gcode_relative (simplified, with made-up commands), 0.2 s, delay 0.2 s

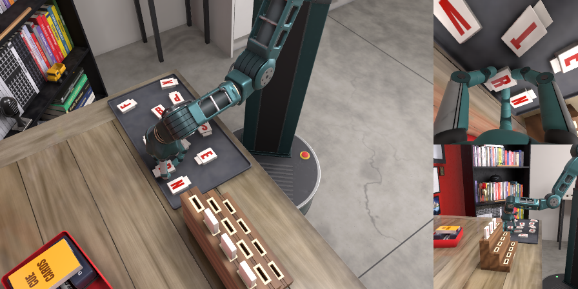R 389 -320 759, 1 0 -100, 40 92 0, 35, tips 0 -28 152, 17 10 149, -26 15 152. Base. Camera 920 -97 1587, -60 -9 -79, -13 99 -1

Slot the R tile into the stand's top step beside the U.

G91 G1 X0.5 Y-0.5 Z16.3 A0.0 B0.0 C0.0 S19.9
M100 (index) 0.3 -0.4 1.2
